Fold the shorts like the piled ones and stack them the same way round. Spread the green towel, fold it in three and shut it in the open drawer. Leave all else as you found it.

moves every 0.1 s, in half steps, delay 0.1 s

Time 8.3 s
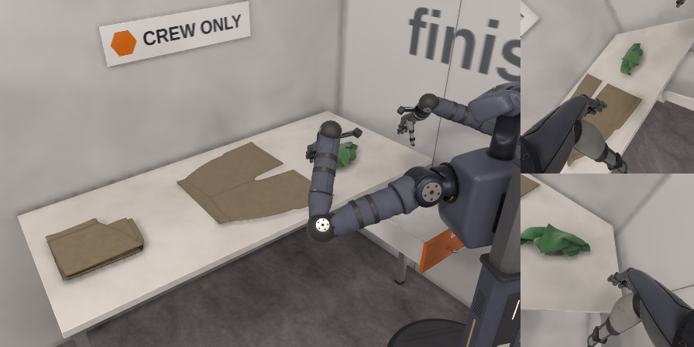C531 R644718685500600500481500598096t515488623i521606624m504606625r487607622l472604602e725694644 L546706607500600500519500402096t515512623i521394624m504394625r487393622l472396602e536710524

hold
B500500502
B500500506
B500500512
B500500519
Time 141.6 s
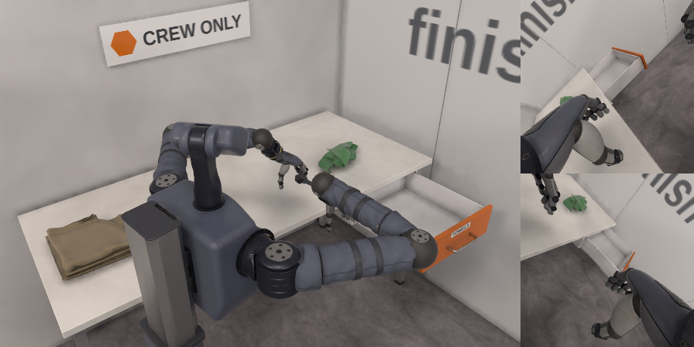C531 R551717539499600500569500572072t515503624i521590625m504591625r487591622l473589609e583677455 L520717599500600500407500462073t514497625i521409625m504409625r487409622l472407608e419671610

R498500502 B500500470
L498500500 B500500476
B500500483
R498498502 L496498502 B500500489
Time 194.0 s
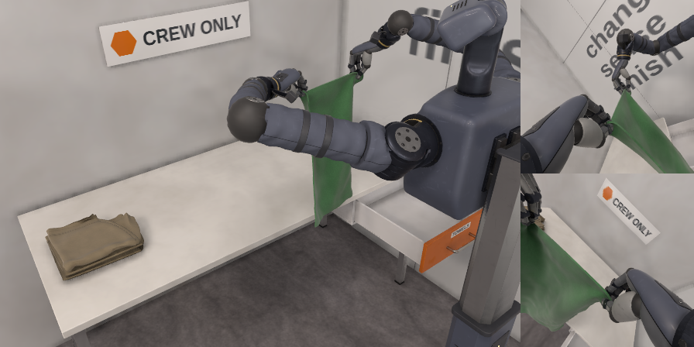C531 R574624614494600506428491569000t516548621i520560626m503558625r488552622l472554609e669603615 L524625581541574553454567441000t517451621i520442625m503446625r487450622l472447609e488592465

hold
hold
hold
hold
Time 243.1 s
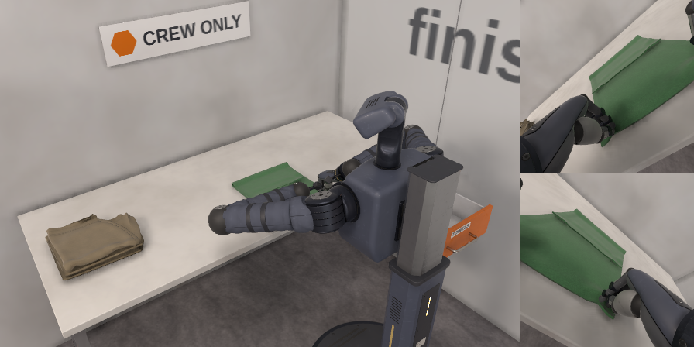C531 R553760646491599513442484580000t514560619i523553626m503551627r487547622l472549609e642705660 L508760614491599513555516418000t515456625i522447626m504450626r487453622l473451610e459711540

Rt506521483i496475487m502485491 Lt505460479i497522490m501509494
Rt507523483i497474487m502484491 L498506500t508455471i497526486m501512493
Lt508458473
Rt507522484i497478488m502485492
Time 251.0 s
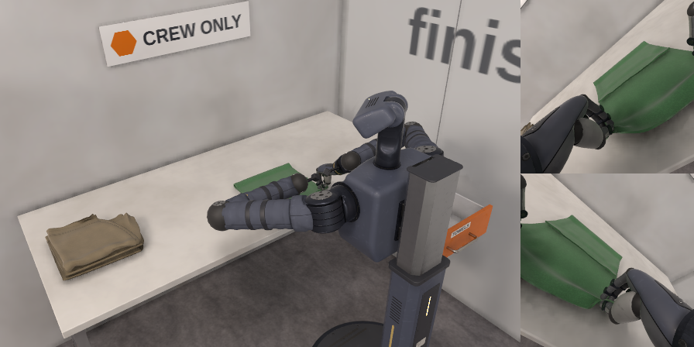C531 R552752648492599512443485581000t517543623i521558626m504556625r487550622l472552609e641701661 L506752616492599513555515418000t518452620i521443625m504444625r487449622l473447609e458707541

R488462518493500495500e495466505 L490462517491500495500l500501500
R486464520491500495500i499472486 L488464520493500495500m502513493r500501500
R484466520491500495500 L485466522493500495500
R483470522491500493500 L483470524491500493500t502469479i497526488
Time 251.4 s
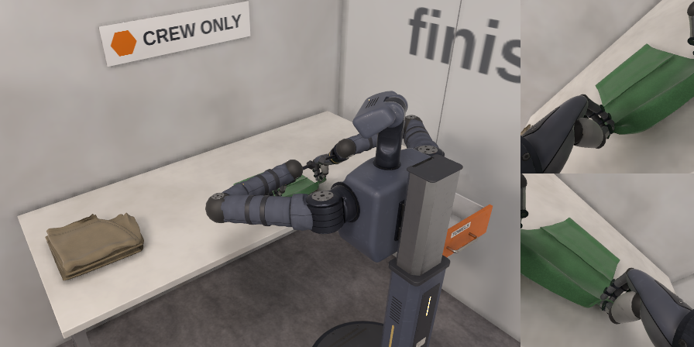C531 R550745651495600507442491581000t516543623i520558626m502555625r487549622l473551609e640695662 L504745619495600507555509417000t519451621i522443626m503446625r487450622l472448609e458701543

R483472526491500493500 L483472524489500493500
R481474528491500493500 L481474528489500493500
R480478531491500493500 L480476531491500493500
R483484524491500495500 L483484524493500495500
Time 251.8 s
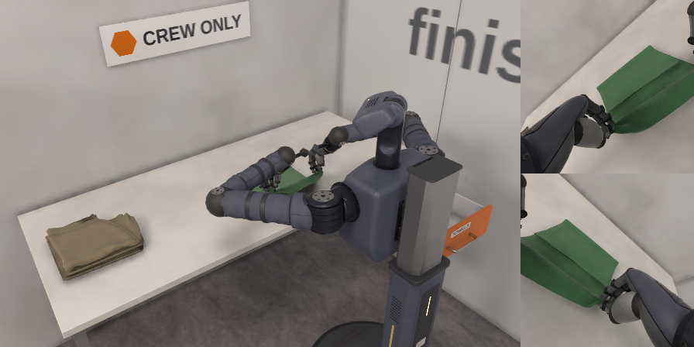C531 R545738657501600500442501581000t516543623i520558626m502555625r487549622l473551609e637691662 L500738625500600499555499417000t520452621i522443626m505445625r487450622l472448609e458697545

L491492511
R500498502
hold
hold
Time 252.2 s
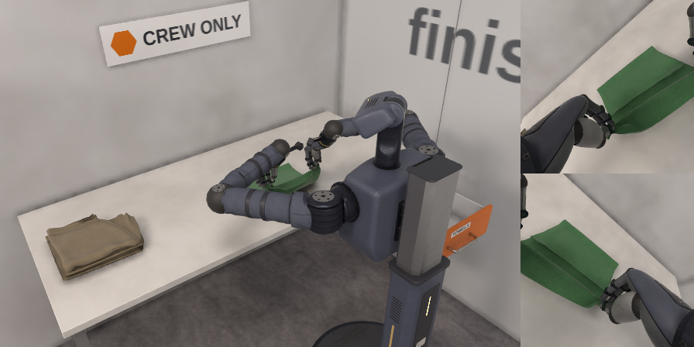C531 R543736660503600496442506581000t516543623i520558626m502555625r487549622l473551609e635690663 L498735629503600496555495417000t520452621i522443626m505445625r487450622l472448609e459696547

hold
hold
hold
hold
B507500500
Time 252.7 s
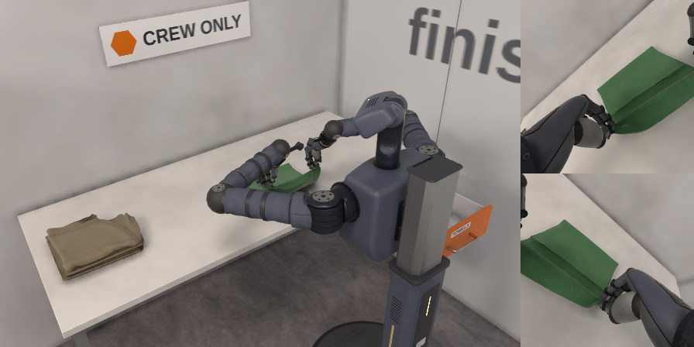C531 R543736660503600496442505581000t516543623i520558626m502555625r487549622l473551609e635690663 L498735628503600496555495417000t520452621i522443626m505445625r487450622l472448609e459696547

B521500500
B536500500
B547500500
B551500500
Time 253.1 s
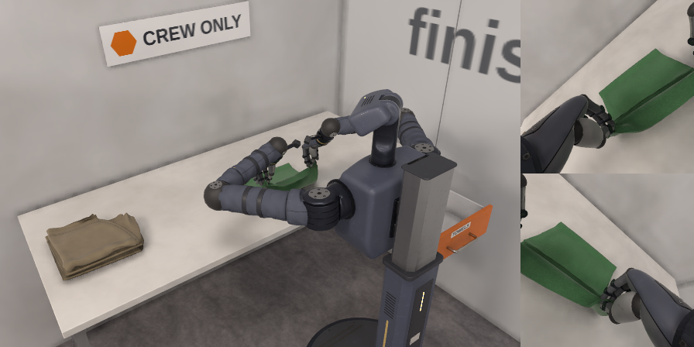C531 R539735666503600496442505581000t516543623i520558626m502555625r487549622l473551609e630690670 L494735635502600497555496417000t520452621i522443626m505445625r487450622l472448609e454696554

B547500500
R502496496 B536500500
L503496494500500500500 B520500500
hold
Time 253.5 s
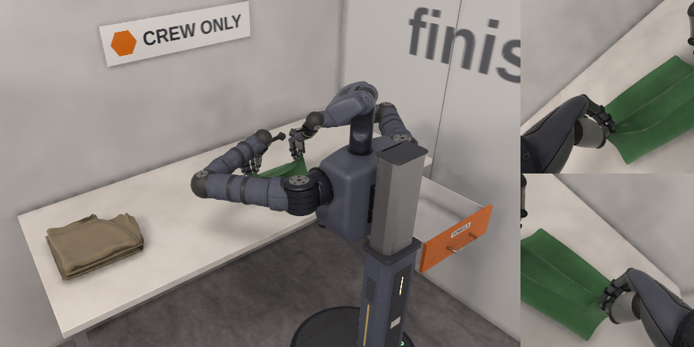C531 R527736684504600495442506581000t516543623i520558626m502555625r487549622l473551609e619690686 L481736652503600496555495417000t520452621i522443626m505445625r487450622l472448609e443696570

hold
L503496496
hold
hold
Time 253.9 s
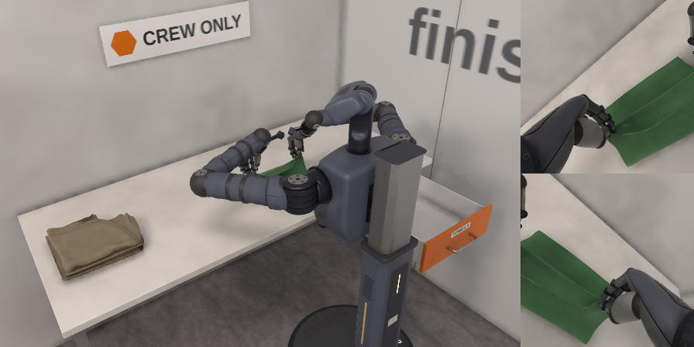C531 R527735684503600496442505581000t516543623i520558626m502555625r487549622l473551609e618690687 L481735652503600496555495417000t520452621i522443626m505445625r487450622l472448609e442696572

hold
hold
hold
hold
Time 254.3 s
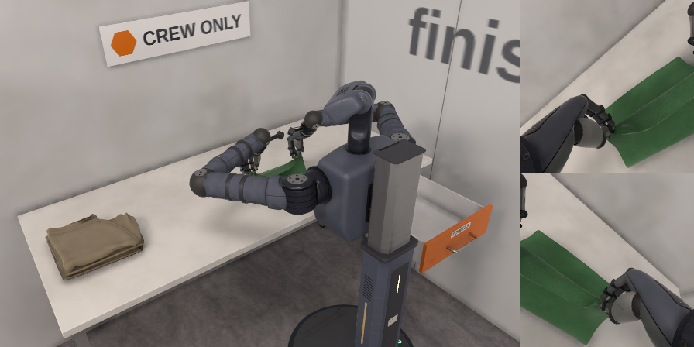C531 R527736684503600496442505581000t516543623i520558626m502555625r487549622l473551609e618690687 L481735653503600496555495417000t520452621i522443626m505445625r487450622l472448609e442696572

hold
hold
hold
hold
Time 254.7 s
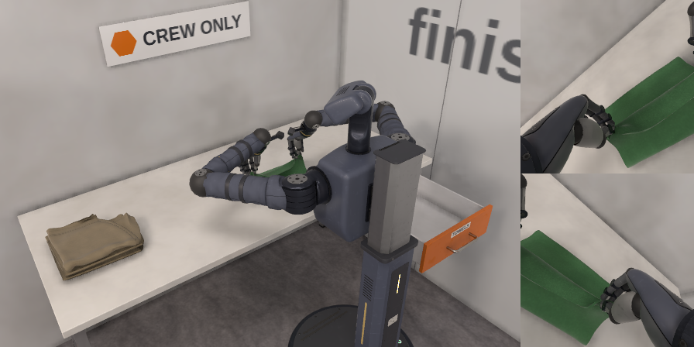C531 R527736685503600496442505581000t516543623i520558626m502555625r487549622l473551609e618690687 L481735653503600496555495417000t520452621i522443626m505445625r487450622l472448609e442696572

hold
hold
hold
R495504509493500495500 L495506507493500495500
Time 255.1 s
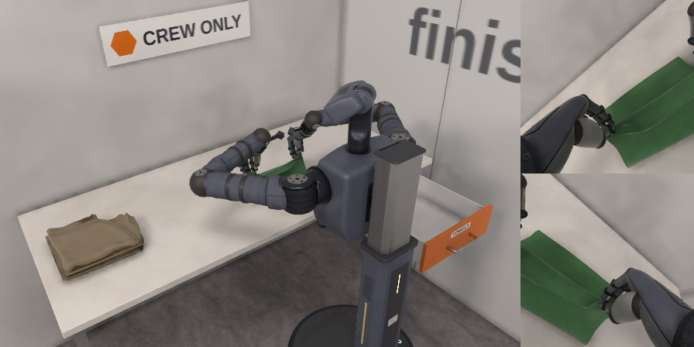C531 R527736684503600496442505581000t516543623i520558626m502555625r487549622l473551609e618690687 L481735653503600496555495417000t520452621i522443626m505445625r487450622l472448609e442696572

R492510517487500492500 L488512516487500492500
R489514522485500490500 L484514520485500490500
R489516522485500490500 L486514520485500490500
R488514520485500490500 L488514518485500490500
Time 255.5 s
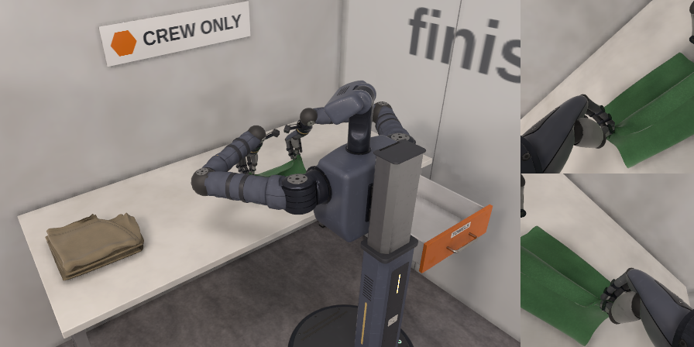C531 R525738688510599486443517580000t516543623i520558626m502555625r487549622l473551609e616690687 L479738656509599486555483418000t520451621i522444626m505445625r487450622l472448609e443696574

R488514520485500490500 L488516518485500490500
R488516520486500488500 L486518518485500490500
R488520520486500488500 L486520518485500490500
R488520518485500490500 L488520518485500490500
